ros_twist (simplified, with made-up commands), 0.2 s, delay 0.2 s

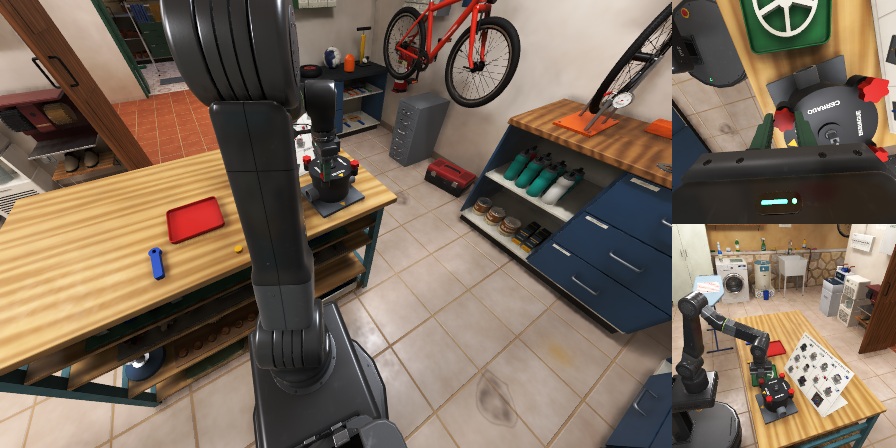R 477 -212 160, 0 0 -100, 100 -4 0, 30. Base. Camera -95 -29 586, 62 -24 -74, -36 -93 0

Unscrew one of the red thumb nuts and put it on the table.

twist: {linear: {x: 0.000, y: 0.000, z: 0.000}, angular: {x: -0.01, y: 0.00, z: 2.19}}
gripper: {position: 0.000}
cmd_vel: {linear: {x: 0.000, y: 0.000}, angular: {z: 0.00}}
